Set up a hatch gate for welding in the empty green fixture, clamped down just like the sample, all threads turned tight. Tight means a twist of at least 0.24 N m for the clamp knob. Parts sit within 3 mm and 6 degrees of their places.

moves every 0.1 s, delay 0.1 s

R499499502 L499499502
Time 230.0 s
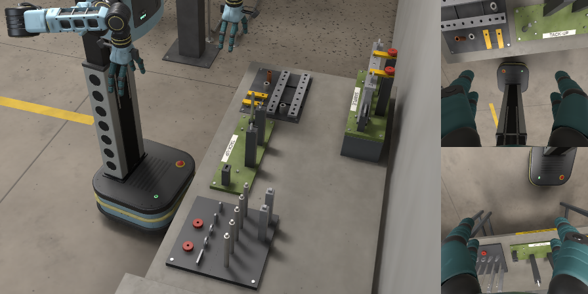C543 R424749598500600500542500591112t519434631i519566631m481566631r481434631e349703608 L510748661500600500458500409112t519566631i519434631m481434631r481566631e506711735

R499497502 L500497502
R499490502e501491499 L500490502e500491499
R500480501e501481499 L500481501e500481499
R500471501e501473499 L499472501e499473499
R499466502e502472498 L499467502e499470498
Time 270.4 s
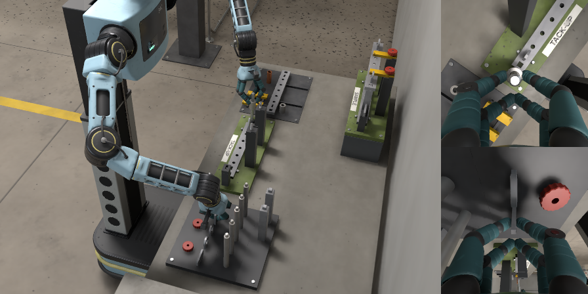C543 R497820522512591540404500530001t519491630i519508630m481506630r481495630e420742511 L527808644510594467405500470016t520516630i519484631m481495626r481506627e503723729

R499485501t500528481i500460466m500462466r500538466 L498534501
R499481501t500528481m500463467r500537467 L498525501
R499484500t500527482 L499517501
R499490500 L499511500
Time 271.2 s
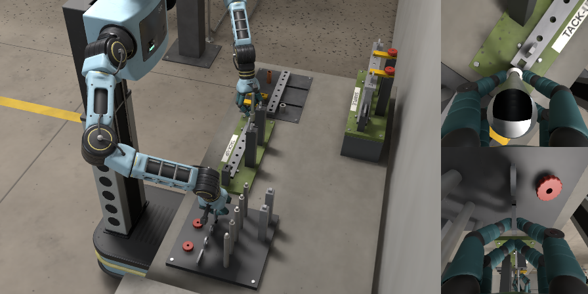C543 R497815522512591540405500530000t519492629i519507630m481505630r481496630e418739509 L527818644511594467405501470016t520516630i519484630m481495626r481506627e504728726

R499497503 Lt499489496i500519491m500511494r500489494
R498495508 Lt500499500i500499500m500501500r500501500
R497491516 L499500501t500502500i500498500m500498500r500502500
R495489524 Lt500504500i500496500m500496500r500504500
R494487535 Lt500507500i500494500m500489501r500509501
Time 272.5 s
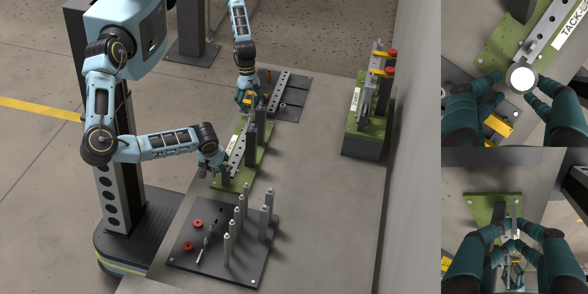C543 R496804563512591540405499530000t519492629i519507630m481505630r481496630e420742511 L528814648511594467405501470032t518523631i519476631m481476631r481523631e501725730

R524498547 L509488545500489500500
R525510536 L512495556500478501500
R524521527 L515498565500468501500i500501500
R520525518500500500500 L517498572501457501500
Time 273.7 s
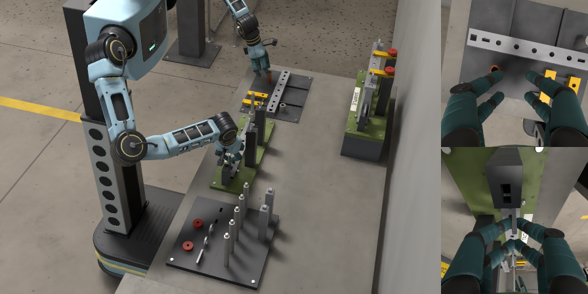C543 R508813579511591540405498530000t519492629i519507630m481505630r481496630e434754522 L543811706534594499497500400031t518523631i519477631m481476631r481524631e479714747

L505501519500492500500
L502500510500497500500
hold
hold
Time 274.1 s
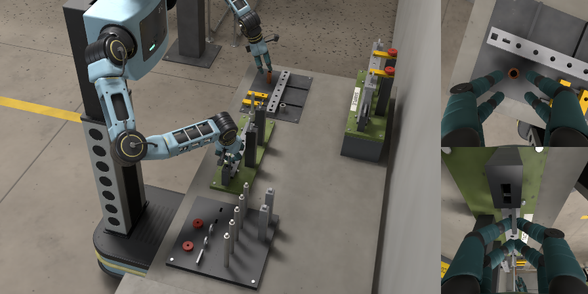C543 R508813579511591540405498530000t519492629i519507630m481505630r481496630e434754522 L545811710534594501504500400031t518523631i519477631m481476631r481524631e478714748

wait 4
R499499499 L499499499
hold
hold
R501500498 L499505499
R503501498 L499512499500500499500
R503502498 L499518499
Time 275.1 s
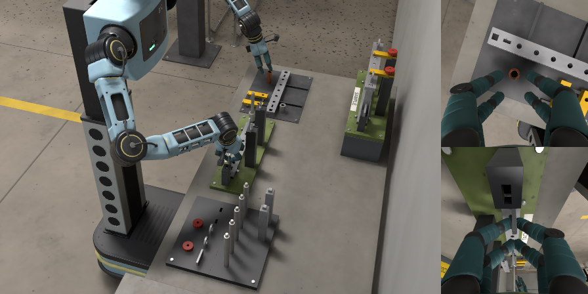C543 R508813579511591540405498530000t519492629i519507630m481505630r481496630e435754522 L545812710534594501504500400031t518523631i519477631m481476631r481524631e479714747

R502503498 L499521499
R501505499 L499519500
R500506499 L498517499t500493500i500505501m500505501r500494500
R499506499 L498512500t500488499i500511500m500511500r500488500
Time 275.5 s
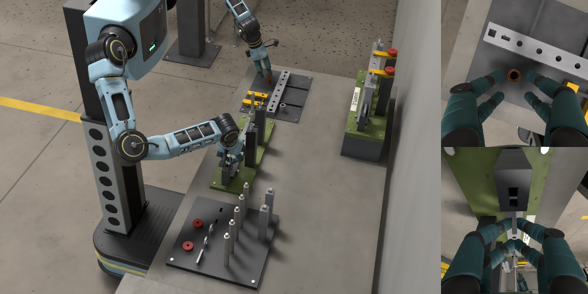C543 R510814579511591540405498530000t519492629i519507630m481505630r481496630e435754523 L545818710534594501504500400031t518523631i519477631m481476631r481524631e482717746

R499505500 L498508499t500492500i500511500m500511500
R499504500 Lt500494500i500505500m500505500r500495500
Lt500499500i500502500m500502500r500498500
Lt500488495i500518492m500515493r500485493
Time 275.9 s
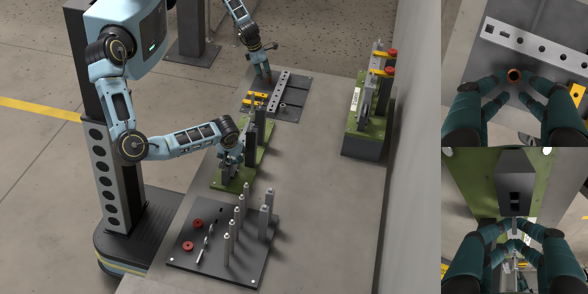C543 R510815579511591540405499530000t519492629i519507630m481505630r481496630e435754523 L545821710535594501504500400017t518515632i519483632m481486631r481514631e483717745

Lt500479489i500532483m500529484r500471484
Lt500477487i500535479m500529481r500470481
Rt500526483i500460465 Lt500479489i500533481m500521487r500478486
R498502499 Lt500480491i500532483m500520489r500480488
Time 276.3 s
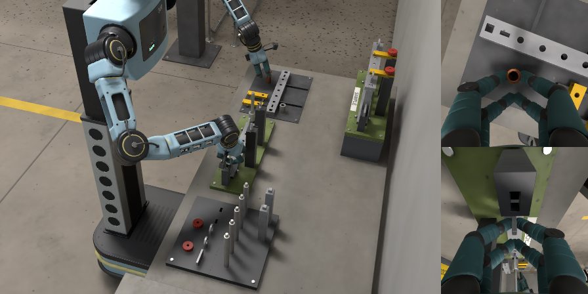C543 R510815579511591540405499530000t518492629i519507630m481505630r481496630e436754523 L545821710535594501504500400013t518513630i519484631m481495627r481505628e483718745

Lt500481491
L499496499m500520488
L499492499
L499485499i500531484m500518489r500481489
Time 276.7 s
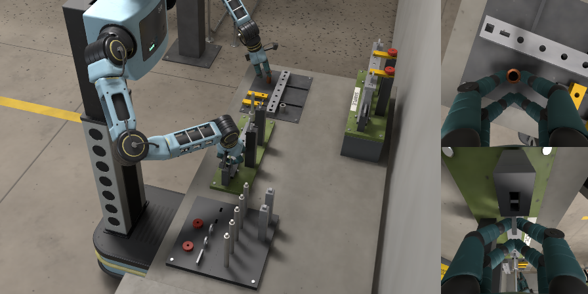C543 R510815579511591540405499530000t518492629i519507630m481505630r481496630e435754523 L545821710534594501504500400013t518513630i519484631m481495628r481505628e482717746

L500481500t500482492i500530484r500482489
L500483499
L499489499m500517490
Li500529485r500482490
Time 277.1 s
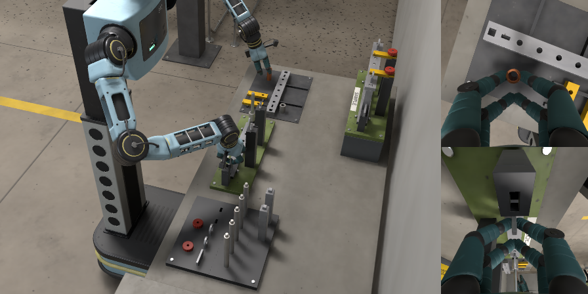C543 R510815579511591540405499530000t518492629i519507630m481505630r481496630e435754523 L545816710534594501505500400013t518513630i519484631m481495628r481505628e480715747

hold
hold
R499499499
R499496499499500500500 Lt500483492m500516490r500483490
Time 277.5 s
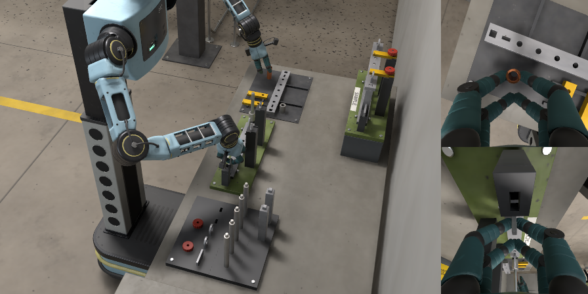C543 R510815579511591540405499530000t518492629i519507630m481505630r481496630e435754523 L545816710534594501504500400013t518513630i519484631m481495628r481505628e480715747

R499495499
R499495500
R498497501
R498500501
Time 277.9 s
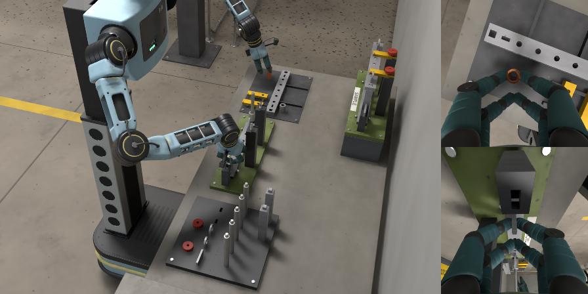C543 R510814579511591539405499530000t518492629i519507630m481505630r481496630e436754522 L545816710534594501504500400013t518513630i519484631m481495628r481505628e480715747

R498503500 L499499500
R499505499
R499505499
R499505500
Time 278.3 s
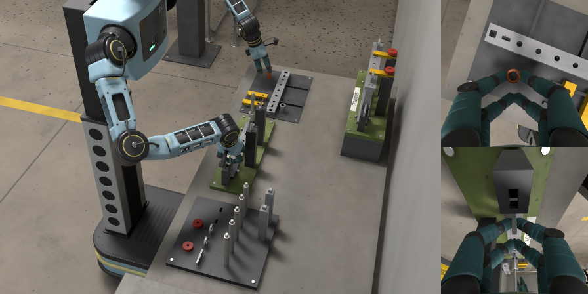C543 R510815579511591539405499530000t518492629i519507630m481505630r481496630e436754523 L545816710534594501504500400013t518513630i519484631m481495628r481505628e480715747

hold
hold
hold
R499499498501500501500
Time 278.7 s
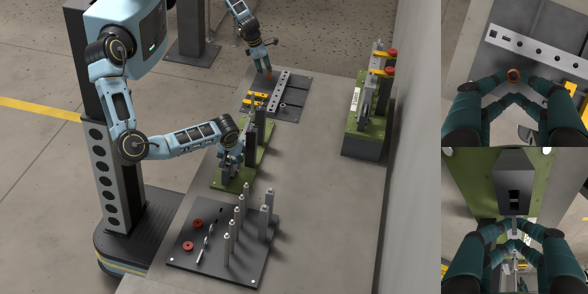C543 R510815579511591539405499530000t518492629i519507630m481505630r481496630e436754523 L545816710534594501504500400013t518513630i519484631m481495628r481505628e480715747

R499496498
R499495499
R499495501
R498497502
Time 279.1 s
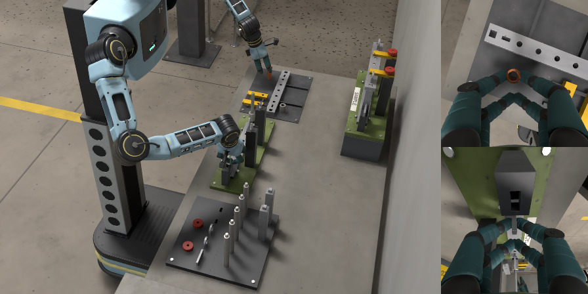C543 R510814579510591540405498530000t518492629i519507630m481505630r481496630e436754523 L545816710534594501504500400013t518513630i519484631m481495628r481505628e480715747

R498500501
R499503501
R499505500
R499505500
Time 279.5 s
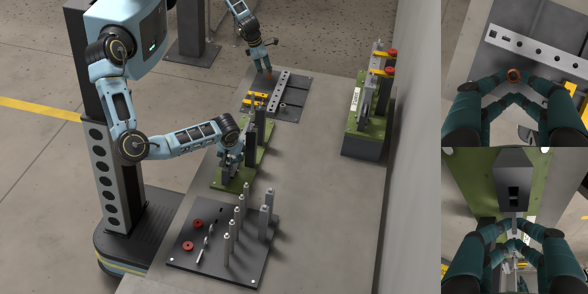C543 R510815579510591540405498530000t518492629i519507630m481505630r481496630e436754523 L545816710534594501504500400013t518513630i519484631m481495628r481505628e480715747

R499505499
hold
hold
hold
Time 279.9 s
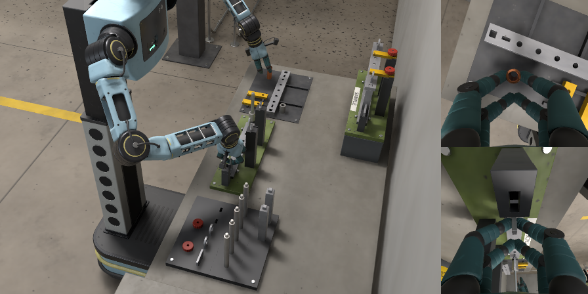C543 R510816579510591540405498530000t518492629i519507630m481505630r481496630e436755523 L545816710534594501504500400013t518513630i519484631m481495628r481505628e480715747

hold
R499502500 L498488497
R499504500 L497476493
R498505500 L494460485500501500500
R498504499t500520489i500467476m500470478r500530478 L491451478500504500500
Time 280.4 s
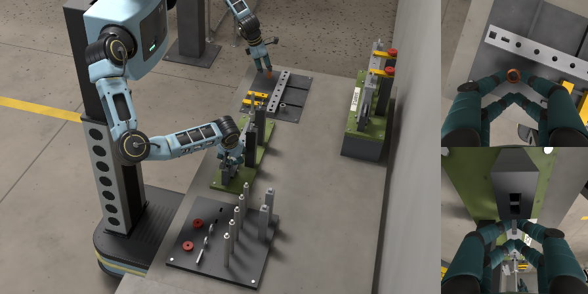C543 R510817579510591540405498530000t518492629i519507630m481505630r481496630e436755524 L545812709534594501504500400013t518513630i519484631m481495628r481505628e478713748

Rt500507497i500487494m500489494r500511494 L488452468501512500500
Rt500499500i500501500m500501500r500499500 L485460460501521500500
R499500499t500497500i500503500m500503500r500497500 L482467450501533500500
R499498499t500496500i500505500m500505500r500495500 L480471442500543500500
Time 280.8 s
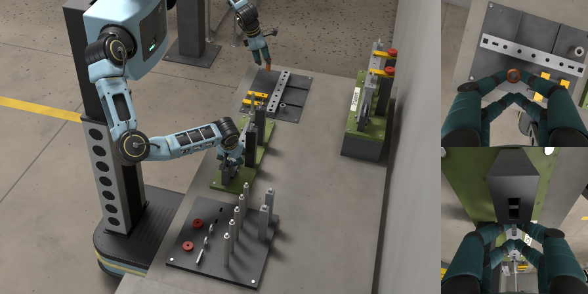C543 R509818579510591540405498530002t518490630i519509631m481507630r481494630e436755524 L541798699534594497491501400013t518513630i519484631m481495628r481505628e475711749

R498490497t500494500i500507500m500507500r500493500 L477472434500551500500
R497480493t500494501m500507501r500493501 L475472430500556500500
R498466487498499500500t500497501r500494501 L475472429500558500500
R501458481495499501500m500503501 L476472431500556500500
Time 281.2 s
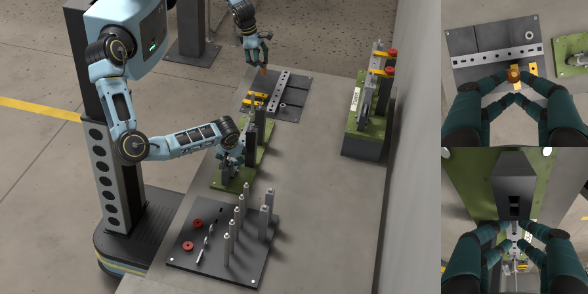C543 R509814578510591540405498530015t518484630i519515631m481513630r481487631e435753522 L535789679528594481441501419013t518513630i519484631m481495628r481505628e478712748

R506460472490499503500m500502500 L478473437500550500500t500484493i500530484
R511467465485499505500 L481475445499541500500
R517472455480500506500m500501500 L484481454499528500500
R522473448477500506500t500494500i500506500m500507500r500493500 L487487463499517500500e525506484
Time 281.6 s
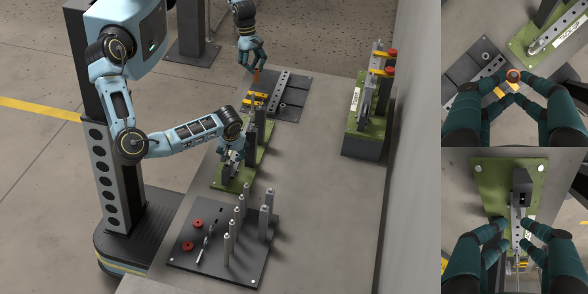C543 R511803569508595530404499529016t518484631i519516631m481515631r481485631e439748519 L528781660515594470409502459013t518513630i519484631m481495628r481505628e488715743

R529474440478500506500t500491500i500509500m500509500r500490500 L490493474499509500500e519503487
R535474436481500505500 L493496483
R539474435486500504500m500505500r500495500 L495499491
R540475437491500502500
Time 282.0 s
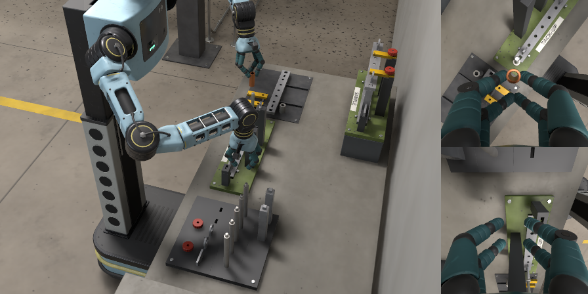C543 R521795550502600508404499529032t518476631i519524631m481523631r481476631e449742520 L526779651512594468405501469013t518513630i519484631m481495628r481505628e492716740

R536476443494500501500 L498499498
R532478449495500501500
R526484458
R521490466
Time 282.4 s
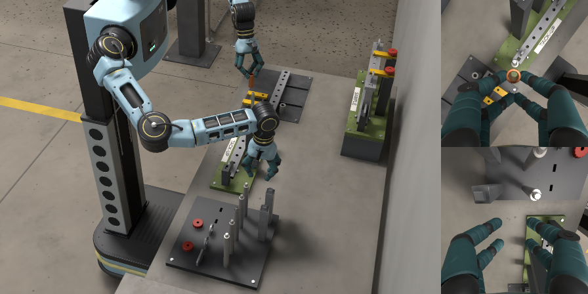C543 R533788532499600502404499529034t518475631i519525631m481525631r481475631e458735522 L525779650512594468405501469013t518513630i519484631m481495628r481505628e493716739

R515495475
R510498483
hold
R502499496499500499500
